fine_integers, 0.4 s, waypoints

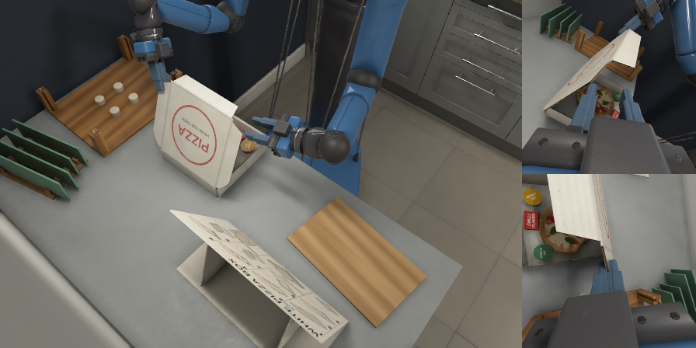R 540 -182 232, 36 46 -81, 91 3 42, 2. L 498 125 240, 18 -95 -27, -94 -24 24, 34. Base. Camera 1037 616 1109, -42 -37 -83, -65 76 -1
53978,-18183,23170,-19379,-22326,-9533,204,49817,12523,23976,16647,-10574,10228,3446,0,0,0

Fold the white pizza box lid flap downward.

53963,-18192,23191,-19324,-22342,-9609,0,50642,13528,25146,18971,-16686,10123,3446,-12,-4,-1
